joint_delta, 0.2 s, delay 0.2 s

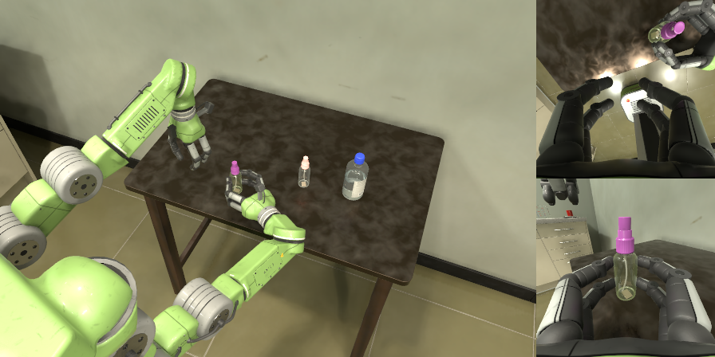R joints 16 4 59 17 -116 87 146, 674 -119 95, 54 84 -6, 84 -54 0, 27, tips 18 -21 146, 18 22 146, -18 21 146, -18 -21 146. L joints -22 49 52 13 118 150 -152, 622 -17 201, 0 0 -100, -37 -93 0, 35, tips 18 25 147, 18 -26 147, -18 -26 147, -18 26 147. Torso joints 582. Camera -89 -538 1074, 61 26 -74, 39 -92 0

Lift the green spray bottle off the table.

R446603411474423645420485t500523489i500466483m500466483r500534483 L499501497502501499502501i500500500m500500500r500500500
